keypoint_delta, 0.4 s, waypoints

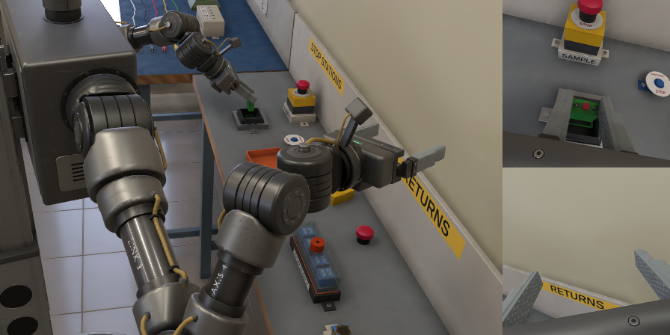R 258 466 781, 77 7 63, 63 -17 -75, 110. L 47 780 1512, 75 65 15, 19 0 -98, 30. Camera 1724, 4 56 83, 100 -6 0

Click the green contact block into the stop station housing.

R500500500 L502503494494501533504501474
